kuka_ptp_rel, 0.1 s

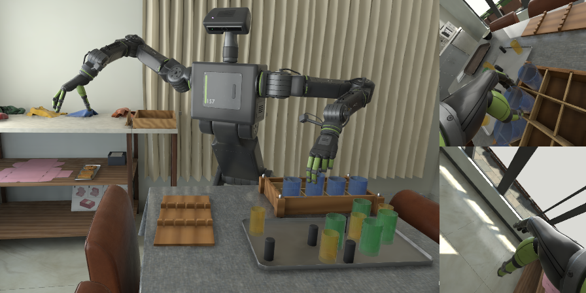R joints 31 120 -37 119 77 -55 63, 354 -524 1008, 0 0 -100, 78 -63 0, 96, tips 15 -12 123, 21 106 124, 4 106 125, -13 107 122, -28 104 102. L joints 92 114 -108 130 73 -43 12, 304 415 865, -1 -1 -100, -99 16 1, 52, tips 15 -12 124, 24 -78 126, 6 -78 125, -10 -42 56, -22 -42 51. Torso joints 375. Base. Camera 1437 520 1219, -91 -35 -24, -37 93 4

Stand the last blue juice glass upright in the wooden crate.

L: PTP_REL {A1 -0.31, A2 -0.18, A3 -0.66, A4 -0.15, A5 -0.78, A6 0.80, A7 0.41}
L: GRIP(36.8)
